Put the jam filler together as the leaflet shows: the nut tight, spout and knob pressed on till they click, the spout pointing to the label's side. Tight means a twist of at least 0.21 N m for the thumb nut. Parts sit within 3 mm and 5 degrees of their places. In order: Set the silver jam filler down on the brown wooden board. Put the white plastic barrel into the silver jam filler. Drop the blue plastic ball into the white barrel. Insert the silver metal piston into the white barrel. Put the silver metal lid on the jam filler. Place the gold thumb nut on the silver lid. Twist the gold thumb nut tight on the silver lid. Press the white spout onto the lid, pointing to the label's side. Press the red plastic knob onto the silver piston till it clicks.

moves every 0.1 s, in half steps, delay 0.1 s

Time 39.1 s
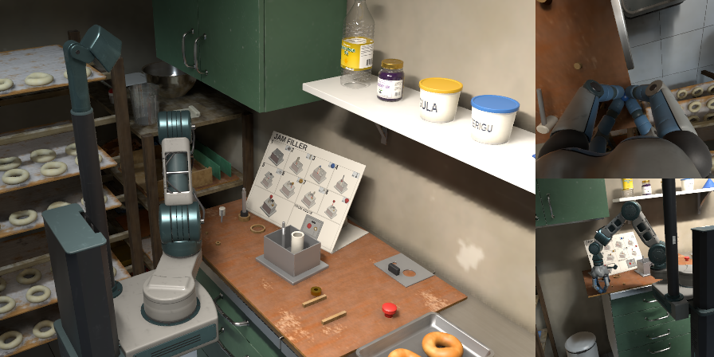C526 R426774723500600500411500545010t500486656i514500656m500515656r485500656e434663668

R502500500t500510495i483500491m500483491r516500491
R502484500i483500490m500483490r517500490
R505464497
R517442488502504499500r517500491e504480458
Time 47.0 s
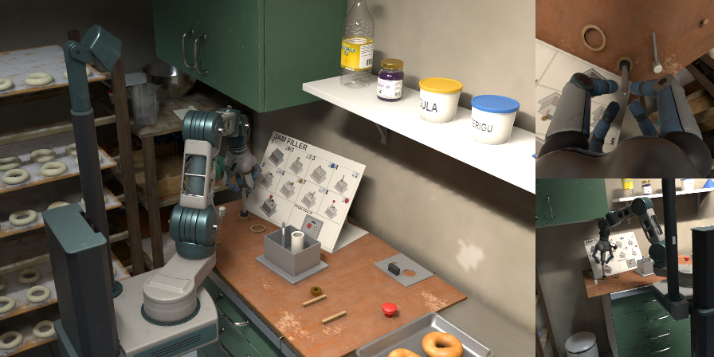C526 R478748741508596526452481586033t500472655i524500654m500524654r474500654e454661659

R500532500t500505499i492500498m500492498r507500498
R500522498t500495503i510500504m500510504r492500504
R500510498t500496502m500509503
hold
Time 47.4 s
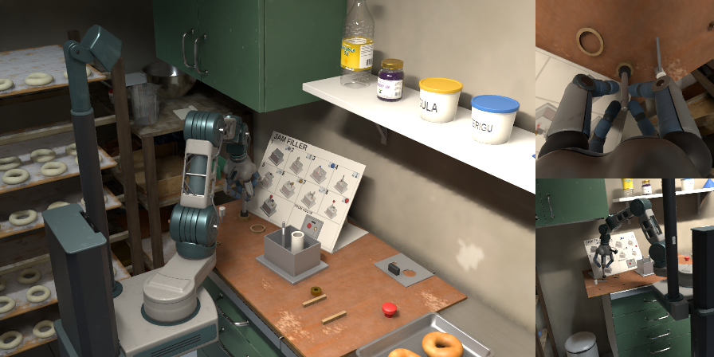C526 R478753741508596526452481586033t500472657i524500655m500524655r475500655e455661660

hold
hold
Rt500506500i495500500m500495500r506500500
Rt500512500i489500500m500489500r512500500
Rt500512500i488500500m500489500r512500500
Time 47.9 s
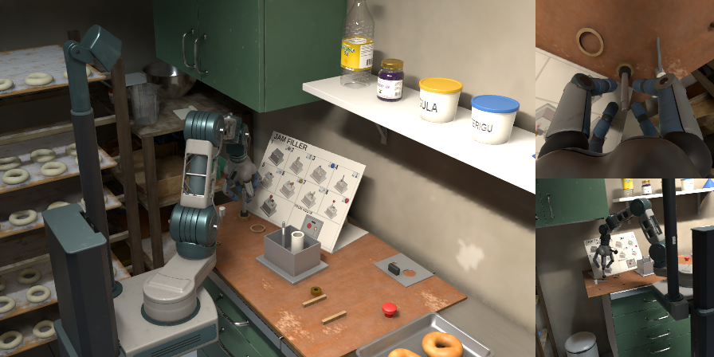C526 R478753741508596526452480586040t500471657i530500657m500529657r471500657e455661660

Rt500512500i488500500m500489500r512500500
Rt500505500i495500500m500495500r505500500
Rt500505500i495500500m500495500r505500500
Rt500501500i499500500m500499500r501500500
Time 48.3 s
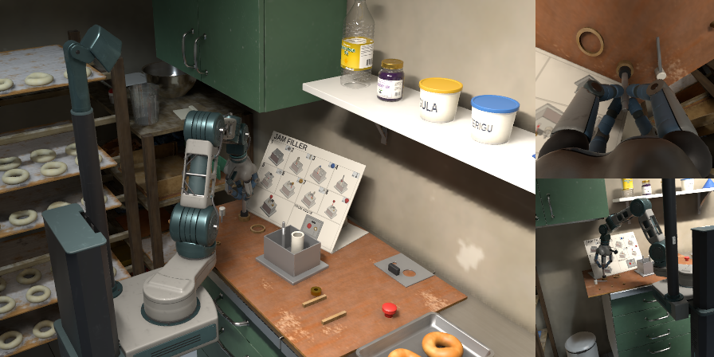C526 R478753741508596526452481586013t500485658i516500658m500517657r484500658e455661660

Rt500507496i491500495m500491495r510500495
Rt500511493i484500490m500484490r517500490
Rt500511494i483500491m500483491r517500490
Ri484500491m500484491r517500490
